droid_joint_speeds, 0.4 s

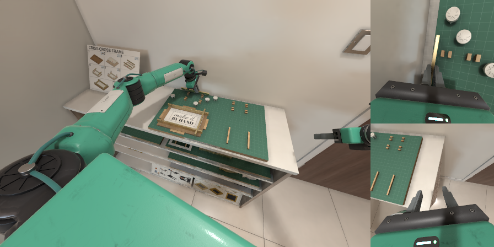R joints 64 59 -58 108 -108 68 14, 655 -286 964, 49 29 -82, 51 -86 0, 52. L joints 77 33 -78 45 -93 61 -76, 856 348 848, 37 -22 -90, -93 -13 -35, 7. Torso joints 587. Base. Camera 126 38 1376, 59 33 -74, 48 -88 0

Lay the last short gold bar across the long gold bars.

[0.00, 0.00, 0.00, 0.00, 0.00, 0.00, 0.00, 0.53, 0.07, 0.12, -0.01, 0.24, -0.03, 0.09, 0.15, 1.00, 0.000, 0.000, 0.000, 0.000]
